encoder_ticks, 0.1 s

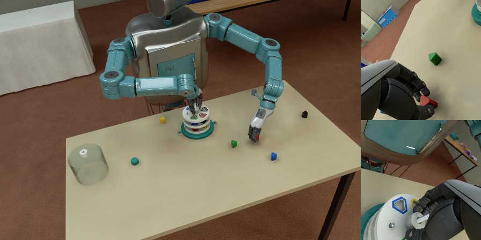R joints 102 25 -95 96 125 -70 -71, 412 -24 119, 2 0 -100, -69 72 -1, 28, tips 15 24 124, 24 67 125, 6 67 125. L joints 80 38 -76 75 91 -53 -30, 612 166 28, 0 0 -100, -52 86 0, 16, tips 15 -31 124, 24 -62 125, 6 -61 125. Torso joints 235. Base. Camera 1399 -414 941, -74 23 -64, 38 92 -10
3211,2334,968,3139,3467,1251,1241,28,15,24,124,24,67,125,6,67,125,2957,2477,1182,2901,3085,1448,1711,16,15,-31,124,24,-62,125,6,-61,125,235,0,0,2048

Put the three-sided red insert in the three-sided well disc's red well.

3224,2337,980,3143,3476,1239,1253,43,15,18,124,24,75,125,6,76,125,2957,2477,1182,2901,3085,1448,1711,0,15,-36,123,23,-59,125,6,-59,125,235,0,0,2048
